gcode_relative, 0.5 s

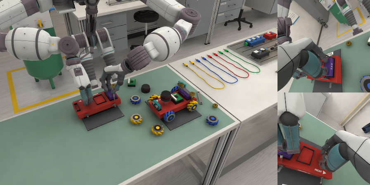R 564 -282 92, 4 -2 -100, 99 -15 4, 21, tips 21 37 153, 33 78 154, 8 78 154. L 569 -157 100, 1 -30 -95, 89 44 -13, 14, tips 20 -41 152, 34 -75 154, 9 -75 155. Base. Camera 1368 -455 780, -67 38 -64, 50 86 -1

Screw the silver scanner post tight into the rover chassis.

T1 G91 G1 X-1.3 Y-1.0 Z0.1 A0.3 B0.2 C37.3 S35.3
T1 M100 (thumb) 0.7 -6.6 0.2
T1 M100 (index) 0.4 6.4 1.0
T1 M100 (middle) 0.0 8.6 0.2
T2 G91 G1 X0.0 Y0.0 Z0.0 A0.0 B0.0 C0.0 S23.5
T2 M100 (thumb) 0.8 -0.9 0.5
